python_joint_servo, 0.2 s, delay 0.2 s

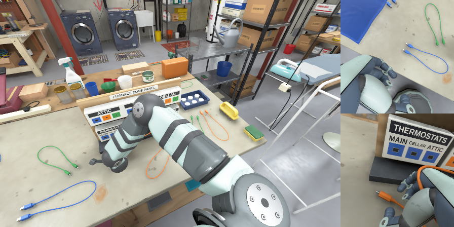R joints 104 3 35 94 42 38 56, 585 -84 41, 38 39 -84, 72 -69 1, 20, tips 13 17 91, 14 62 92, 5 37 63, -8 33 56. L joints 164 45 10 91 45 -58 8, 460 332 345, -21 -78 -58, -58 -39 72, 22, tips 13 -15 91, 14 -63 91, 5 -37 63, -8 -34 56. Torso joints 827. Base. Head -43 43. Camera 115 -54 685, 53 -50 -68, -68 -73 0
right.servo_j([1.811, 0.057, 0.613, 1.645, 0.735, 0.658, 0.975])
right.gripper.move(0.020)
right.move_thumb(0.013, 0.017, 0.091)
right.move_index(0.014, 0.062, 0.092)
right.move_middle(0.005, 0.037, 0.063)
right.move_ring(-0.008, 0.033, 0.056)
left.servo_j([2.870, 0.787, 0.176, 1.589, 0.778, -1.013, 0.142])
left.gripper.move(0.022)
left.move_thumb(0.013, -0.015, 0.091)
left.move_index(0.014, -0.063, 0.091)
left.move_middle(0.005, -0.037, 0.063)
left.move_ring(-0.008, -0.034, 0.056)
torso.move(0.827)
base.move(0.000, 0.000, 0.000)
head.move(-0.750, 0.751)

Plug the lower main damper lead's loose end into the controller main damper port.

right.servo_j([1.771, 0.045, 0.604, 1.609, 0.731, 0.670, 0.981])
right.move_thumb(0.013, 0.016, 0.091)
right.move_index(0.013, 0.062, 0.092)
left.move_index(0.013, -0.063, 0.091)
left.move_ring(-0.009, -0.033, 0.055)
